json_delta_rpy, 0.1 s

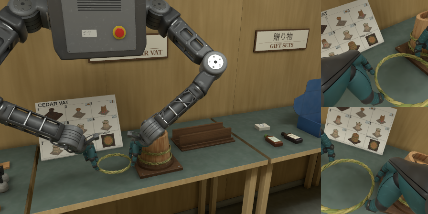R -86 -83 103, 4 30 -95, 99 -10 1, 33, tips 15 13 124, 15 79 125, 7 44 74, -10 40 66. L -70 63 106, -3 -31 -95, -100 10 0, 33, tips 14 -14 124, 15 -80 125, 6 -44 74, -10 -40 66. Base. Camera -1056 124 692, 89 -31 -33, -34 -94 -1

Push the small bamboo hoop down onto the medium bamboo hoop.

{"right": {"position": {"x": 5.7, "y": -10.0, "z": 20.0}, "rotation": {"roll": 0.5, "pitch": 0.0, "yaw": 1.2}, "grip": 0.33}, "left": {"position": {"x": 2.7, "y": -9.3, "z": 19.3}, "rotation": {"roll": 0.0, "pitch": 0.0, "yaw": 1.2}, "grip": 0.32}}
